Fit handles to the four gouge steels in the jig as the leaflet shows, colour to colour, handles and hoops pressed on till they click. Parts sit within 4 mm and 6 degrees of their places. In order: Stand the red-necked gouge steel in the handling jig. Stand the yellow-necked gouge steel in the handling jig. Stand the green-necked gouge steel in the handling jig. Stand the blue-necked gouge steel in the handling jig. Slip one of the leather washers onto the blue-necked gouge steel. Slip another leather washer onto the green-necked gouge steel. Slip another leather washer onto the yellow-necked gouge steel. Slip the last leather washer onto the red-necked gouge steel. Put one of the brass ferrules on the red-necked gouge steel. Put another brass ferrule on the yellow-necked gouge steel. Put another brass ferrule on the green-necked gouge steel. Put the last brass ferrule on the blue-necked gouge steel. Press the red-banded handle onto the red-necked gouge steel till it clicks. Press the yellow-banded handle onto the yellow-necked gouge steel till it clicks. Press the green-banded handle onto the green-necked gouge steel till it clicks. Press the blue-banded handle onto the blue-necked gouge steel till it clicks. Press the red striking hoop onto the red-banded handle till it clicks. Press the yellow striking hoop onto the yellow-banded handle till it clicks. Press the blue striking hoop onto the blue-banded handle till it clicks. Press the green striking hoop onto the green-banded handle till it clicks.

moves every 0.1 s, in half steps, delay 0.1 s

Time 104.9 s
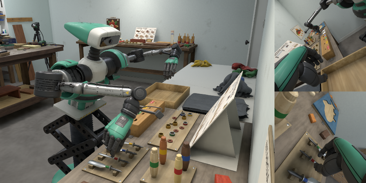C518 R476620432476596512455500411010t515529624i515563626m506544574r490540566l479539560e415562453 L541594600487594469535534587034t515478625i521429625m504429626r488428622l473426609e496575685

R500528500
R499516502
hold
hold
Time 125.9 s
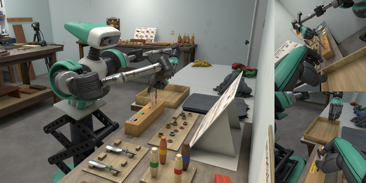C518 R511591530455586525544497590000t515538624i516555625m506544571r490540563l479540557e448566465 L541594600487594469535534587034t515478625i521429625m504429626r488428622l473426609e496575685

R500506500501504507500
R500512500504508517500
R500514500506510522500
R500510500505510519500e508524501
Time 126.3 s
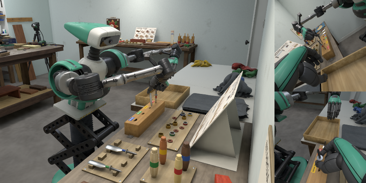C518 R511593530448581529549500587000t515538624i516555625m506544571r490540563l479540557e449568465 L541594600487594469535534587034t515478625i521429625m504429626r488428622l473426609e496575685

R500504500502506512500e506520501
R500500500500502504500
hold
hold
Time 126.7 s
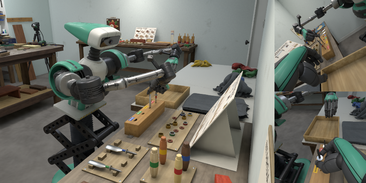C518 R511593530445577531551502586000t515538624i516555625m506544571r490540563l479540557e450570465 L541594600487594469535534587034t515478625i521429625m504429626r488428622l473426609e496576685

hold
hold
R497500503
R496500505
R496500505
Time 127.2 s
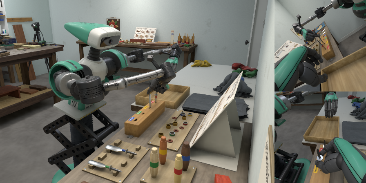C518 R511593531445577531551502586000t515538624i516555625m506544571r490540563l479540557e450570465 L541594600487594469535534587034t515478625i521429625m504429626r488428622l473426609e496576685

R496500505
hold
R498500499
hold
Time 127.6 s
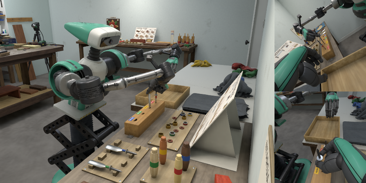C518 R510593531445577531551502586000t515538624i516555625m506544571r490540563l479540557e449570465 L541594600487594469535534587034t515478625i521429625m504429626r488428622l473426609e496576685

hold
R499502502t501502500m500500499r500501499
R497506503
R497508503
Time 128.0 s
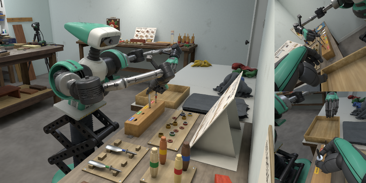C518 R510594532445577531551502586000t515538624i516555625m506544570r490541562l479540557e449571465 L541594600487594469535534587034t515478625i521429625m504429626r488428622l473426609e496576685

R500508500
R500510500
R500510500
R500506500
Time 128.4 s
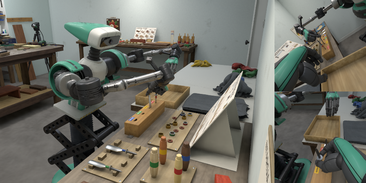C518 R510596532445577531551502586000t516539624i516554625m506544570r490541562l479540557e449572465 L541594600487594469535534587034t515478625i521429625m504429626r488428622l473426609e496576685

Ri500499500
Rt499501500
Rt499503501i500498501m500500504r500499504l500499503
Ri500497500
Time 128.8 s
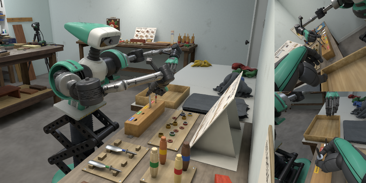C518 R510597532445577531551502586000t515539625i516554626m506544571r491541563l479540557e449572465 L541594600487594469535534587034t515478625i521429625m504429626r488428622l473426609e496576685

R498486499t500501499i500499499
R498474499t501502498i501497498m500500499r499500499l500500499
R500478500t501504498i501496499m500500498r499500498
R499492502m500500497r500500497l501500498
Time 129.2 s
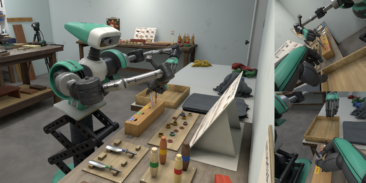C518 R510593531445578531551502586000t515540624i517553625m506544573r490540565l478539559e449571465 L541594600487594469535534587034t515478625i521429625m504429626r488428622l473426609e496576685

Rr500501498
Rl500501499
Rm500500499
R501500498502500510500l500500499
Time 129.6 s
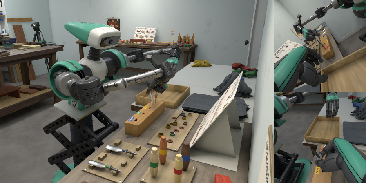C518 R510593532444577531551502586000t515540624i517552626m506544570r490541563l478540557e449571465 L541594600487594469535534587034t515478625i521429625m504429626r488428622l473426609e496576685

R503502497505498519500
R505504498506498522500e523522517
R505506498504498521500
R503508497503500523500
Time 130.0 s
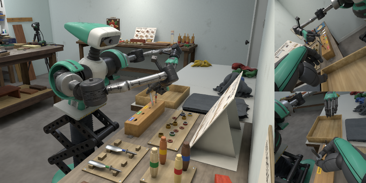C518 R511594531434567533549506587000t515540624i517552626m506544570r490541563l479540556e454574468 L541594600487594469535534587034t515478625i521429625m504429626r488428622l473426609e496575685

R503508497504500521500
R503504499503498514500
hold
R497500501500500500500
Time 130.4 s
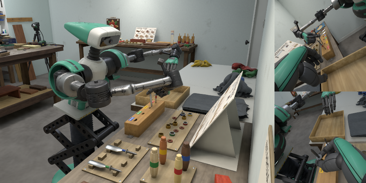C518 R511595531427559533548510587000t515540624i517552626m506544570r490541563l479540556e456576470 L541594600487594469535534587034t515478625i521429625m504429626r488428622l473426609e496575685

hold
hold
R495500502
R491500505
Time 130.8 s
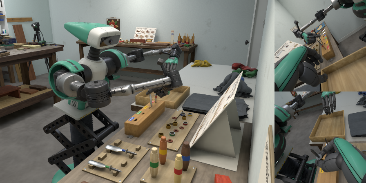C518 R510595531427559534548510587000t515540624i517552626m506544570r490541563l479540556e456576470 L541594600487594469535534587034t515478625i521429625m504429626r488428622l473426609e496575685

R489502504
R488502503
hold
hold
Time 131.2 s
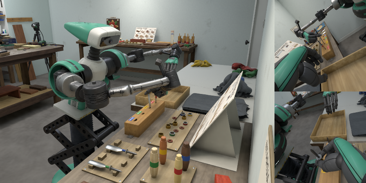C518 R508595532427559534548510587000t515540624i517552626m506544570r490541563l479540556e454576468 L541594600487594469535534587034t515478625i521429625m504429626r488428622l473426609e496575685

hold
R499502502
R499504502
R499508502
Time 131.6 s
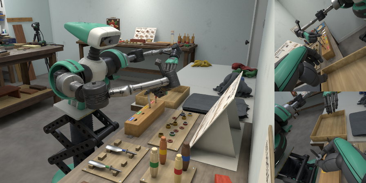C518 R508596532427559534548510587000t515540624i517552626m506544570r490541563l479540556e454577468 L541594600487594469535534587034t515478625i521429625m504429626r488428622l473426609e496575685

R500508500
R500510500
R500510500
hold
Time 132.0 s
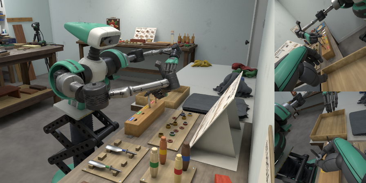C518 R508598532427559534548510587000t515540624i517552626m506544570r490541563l479540556e454578468 L541594600487594469535534587034t515478625i521429625m504429626r488428622l473426609e496575685

hold
hold
R503502499502502505500
R506506496506502511500
R511512494508504517500e512528512
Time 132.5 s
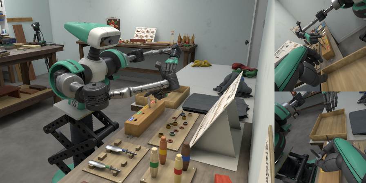C518 R509598532426557535549510587000t515540624i517552626m506544570r490541563l479540556e455579469 L541594600487594469535534587034t515478625i521429625m504429626r488428622l473426609e496575685

R511518494508504517500e512532512
R508530497504502511500
R503536499
R500530500
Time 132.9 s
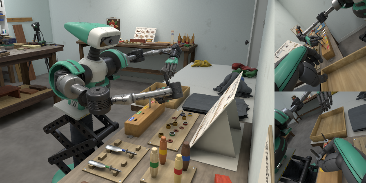C518 R511603531421548539549511586000t515540624i517552626m506544570r490541563l479540556e457585471 L541594600487594469535534587034t515478625i521429625m504429626r488428622l473426609e496575685

R498522499500500500500
R500512500
R500504500
hold
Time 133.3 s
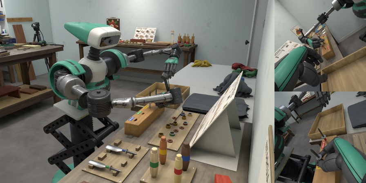C518 R511607531421548539549511586000t515540624i517552626m506544570r490541563l479540556e457586471 L541594600487594469535534587034t515478625i521429625m504429626r488428622l473426609e496575685

hold
Rt500502500i500498500
Rt501500500i500499500
Rt500499500i500501500
Rt500498500i500501500
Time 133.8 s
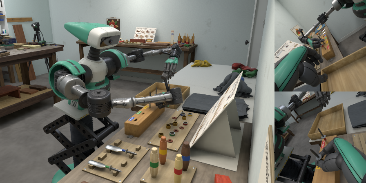C518 R511608531421548539549511586000t515539625i517553626m506544570r490541563l479540556e457586471 L541594600487594469535534587034t515478625i521429625m504429626r488428622l473426609e496575685

Rt500498500i500503500
Rt500498499i499506500
Rt500493500i498514500m500500502r500500501l500500501
Rt500494500i498516499m500500503r500500502l500500502
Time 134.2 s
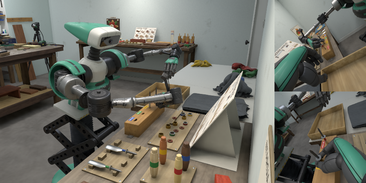C518 R511607531421548539549511586000t515535624i516557627m506544571r490541563l478539557e457586471 L541594600487594469535534587034t515478625i521429625m504429626r488428622l473426609e496575685

Rt500497500i499507498m500500503
Ri500500499r500500502l500500502
Ri500496500m500500501
Rl501500501
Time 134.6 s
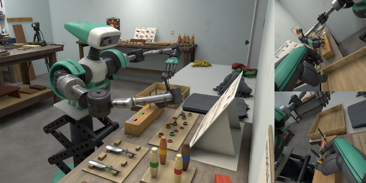C518 R511607531421548539549511586006t515532624i515563625m506544574r490541565l478539559e457586471 L541594600487594469535534587034t515478625i521429625m504429626r488428622l473426609e496575685

hold
hold
R522488490500502500500t500497500i500502500
R545472476497504501500
R561446461489516504500
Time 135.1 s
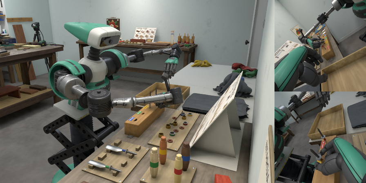C518 R514606529422548540550511586008t515531624i515563625m507544574r490541566l479539560e460585474 L541594600487594469535534587034t515478625i521429625m504429626r488428622l473426609e496575685

R561426450482530507500e517442516
R550420435474546509500e493434491
R533426423469556511500e472436470
R516440409468560514500e448444458
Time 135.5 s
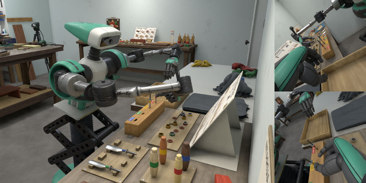C518 R527590516433551554572529563010t515529624i515564625m507544574r490541566l479539560e459572473 L541594600487594469535534587034t515478625i521429625m504429626r488428622l473426609e496576685

R501454402468562514500e434446452
R485470400466562513500e425456448
R472482398466560513500e417466451
R461494400466560513500e406472455
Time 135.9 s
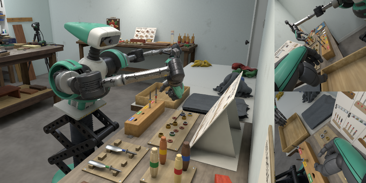C518 R526583498452558565586546522010t515529624i515564625m507544574r490541566l479539560e444563463 L541594600487594469535534587034t515478625i521429625m504429626r488428622l473426609e496576685

R453502403466560513500e406474461
R447510407466560513500e409482469
R442516412466560513500e410488476
R441518415466560513500e418488484
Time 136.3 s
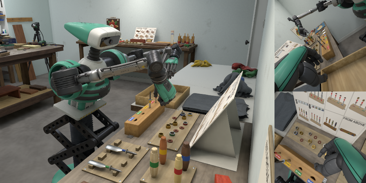C518 R517585477476571566580553471010t515529624i515564625m507544574r490541566l479539560e423559456 L541594600487594469535534587034t515478625i521429625m504429626r488428622l473426609e496575685

R437522418465560515500
R437528420467560516500
R438528423465560515500
R436532426465560515500
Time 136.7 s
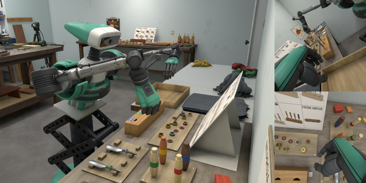C518 R504590459496584554551548429010t515529624i515564625m507544574r490541566l479539560e409560454 L541594600487594469535534587034t515478625i521429625m504429626r488428622l473426609e496576685

R435534428465560515500
R436538431467560516500e470506500
R436540431466560518500
R435540433466560518500
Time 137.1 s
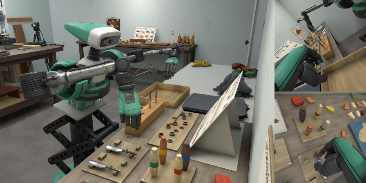C518 R491598442506595531508531405010t515529624i515564625m507544574r490541566l479539560e401562453 L541594600487594469535534587034t515478625i521429625m504429626r488428622l473426609e496575685

R435544435467560516500
R435550435468556514500
R434554436472548514500
R444548447482532512500
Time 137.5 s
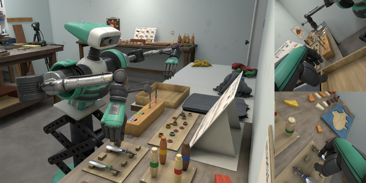C518 R477608427505600506466507406010t515529624i515564625m507544574r490541566l479539560e398566453 L541594600487594469535534587034t515478625i521429625m504429626r488428622l473426609e496576685

R461540464491516507500
R480524480
hold
hold
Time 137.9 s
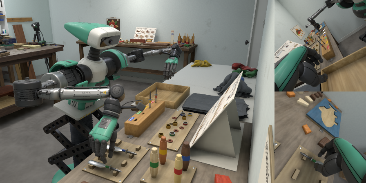C518 R470616420501600500455500411010t515529624i515564625m507544574r490541566l479539560e395569453 L541594600487594469535534587034t515478625i521429625m504429626r488428622l473426609e496576685

hold
R498518499
R498536499
R497540501e501502498
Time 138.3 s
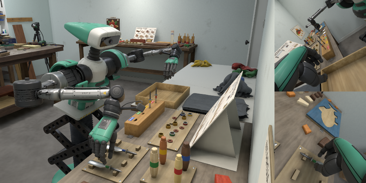C518 R470618420501600500455500410010t515529624i515564625m507544574r490541566l479539560e395570453 L541594600487594469535534587034t515478625i521429625m504429626r488428622l473426609e496576685

R499530502
R499514502
hold
hold
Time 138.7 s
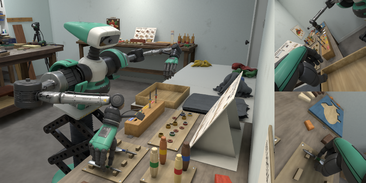C518 R470623420501600500455500410010t515529624i515564625m507544574r490541566l479539560e395570453 L541594600487594469535534587034t515478625i521429625m504429626r488428622l473426609e496575685

hold
Rt500505500i500496500
R499498497
Ri500496500
Rt500504500i500495500
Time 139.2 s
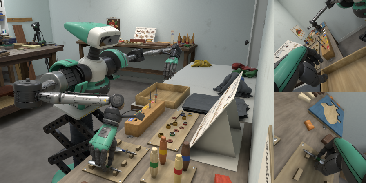C518 R470623420501600500455500410004t515533624i516560625m507544574r490541566l479539560e395570453 L541594600487594469535534587034t515478625i521429625m504429626r488428622l473426609e496575685

Rt500504500
Rt500504500i501495500
Rt500502500i501495500
Rt500502499i500497499
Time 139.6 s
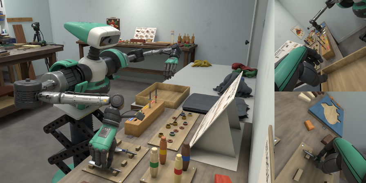C518 R470623420501600500455500410000t515536625i516556626m506544574r490541566l479539560e395570453 L541594600487594469535534587034t515478625i521429625m504429626r488428622l473426609e496575685

Rm500500498r500500499l500500498
Rm500500497r500500498
R499494502r500500497l500500498
R499484502
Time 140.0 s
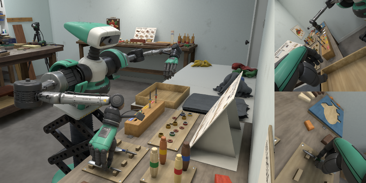C518 R470623420501600500455500410000t515536624i516556626m507544572r490541564l479539558e395570453 L541594600487594469535534587034t515478625i521429625m504429626r488428622l473426609e496575685

R497474501
R495466502
R489460504
R486456507
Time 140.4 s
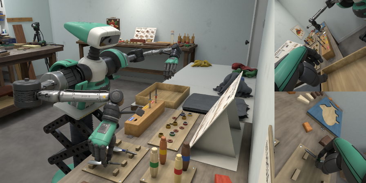C518 R469617420501600500455500410000t515536624i516556625m507544571r490541563l479539557e394569453 L541594600487594469535534587034t515478625i521429625m504429626r488428622l473426609e496575685

R483460510
R480464511
R483474510
R491488505m500500499l500500499
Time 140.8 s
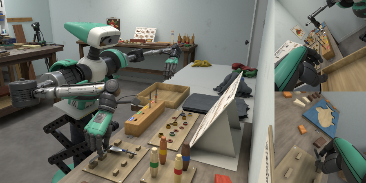C518 R465609422501600499455500410000t515536624i516555625m507544571r490541563l479539557e390570453 L541594600487594469535534587034t515478625i521429625m504429626r488428622l473426609e496575685

Rt501502500
hold
hold
R500484500t500503499
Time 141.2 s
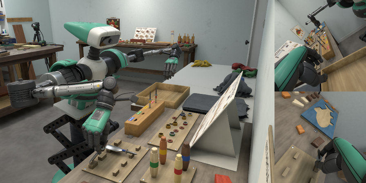C518 R464609423501600500455500410000t515537624i516555625m507544570r490541563l478539556e390570453 L541594600487594469535534587034t515478625i521429625m504429626r488428622l473426609e496575685

R500468504502498501500i500498499
R510454526505486498500
R521450548511470496500
R526456559517452492500
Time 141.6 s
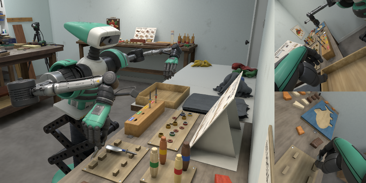C518 R467600428502600504465504406000t515537624i516556625m507544570r490541563l478539556e390568454 L541594600487594469535534587034t515478625i521429625m504429626r488428622l473426609e496575685

R526468561520440489500
R526476561523434488500
R526478559525432487500
R528480560525432487500
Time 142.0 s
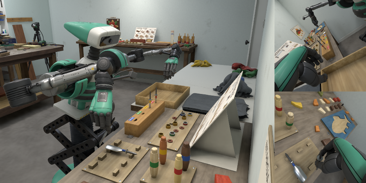C518 R472595440504598518506518402000t515537624i516556625m507544570r490541563l478539556e386570455 L541594600487594469535534587034t515478625i521429625m504429626r488428622l473426609e496575685

R529484563525432487500
R529486563525432487500
R530486561525432487500
R530486561523432486500
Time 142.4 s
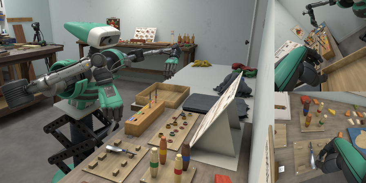C518 R478591454499593536553531421000t515537624i516556625m507544570r490541563l478539556e385570455 L541594600487594469535534587034t515478625i521429625m504429626r488428622l473426609e496575685

R531488564523432486500e514486497 Le500502500
R531490564525432487500e520480498
R531488564525432487500
R531490564524432489500
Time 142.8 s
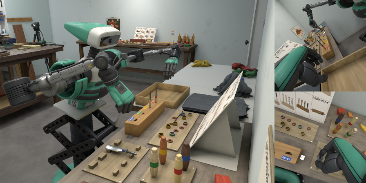C518 R484589468485587547586535463000t515537624i516555625m507544570r490541563l478539556e390567454 L541594600487594469535534587034t515478625i521429625m504429626r488428622l473426609e496576685

R532492566524434489500
R532494566525434487500
R532494566525434487500
R534496567524432489500t501501500
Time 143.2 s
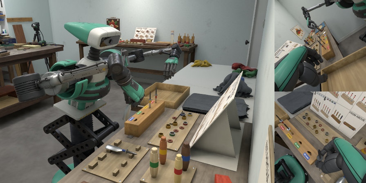C518 R490587482468581549595529514000t515538624i516555625m507544570r490541563l478539556e403563453 L541594600487594469535533587034t515478625i521429625m504429626r488428622l473426609e496576685

R533498569524432489500e587484505
R533500569524434489500e591486511
R531500568524434489500t501502500e597498514
R532504571524434489500e604522521
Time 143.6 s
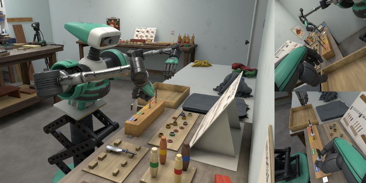C518 R496586496451576542577515562000t515538624i516555625m507544570r490541563l478539556e423560455 L541594600487594469535533587034t515478625i521429625m504429626r488428622l473426609e496576685

R532510573522438490500e606538527
R527520564517456492500e581540524
R519526547509476495500
R509518526t500501499
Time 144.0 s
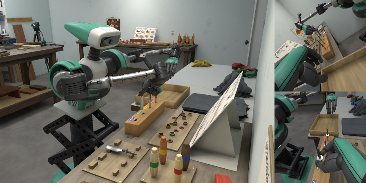C518 R502589510442575531547500588000t516538624i516555625m507544570r490541563l478539556e440567460 L541594600487594469535534587034t515478625i521429625m504429626r488428622l473426609e496576685

hold
hold
hold
R497506501506490502500i500499500
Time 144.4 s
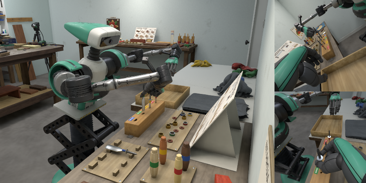C518 R503591512441575530546500589000t516538624i516555625m507544570r490541563l478539556e441568460 L541594600487594469535534587034t515478625i521429625m504429626r488428622l473426609e496576685

R497512503507482503500
R499512502506486502500
R500506500502494501500
hold
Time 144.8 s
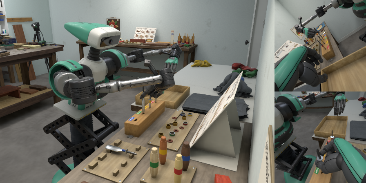C518 R502593512438573528538497593000t516538624i516555625m507544570r490541563l478539556e444570462 L541594600487594469535534587034t515478625i521429625m504429626r488428622l473426609e496576685

R497500501
hold
hold
R497504501
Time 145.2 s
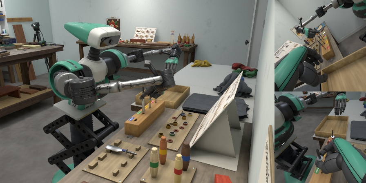C518 R502593513438573527537497593000t516538624i516555625m507544570r490541563l478539556e444570462 L541594600487594469535534587034t515478625i521429625m504429626r488428622l473426609e496576685

R493508501
R495510502
R497508501
R500508500
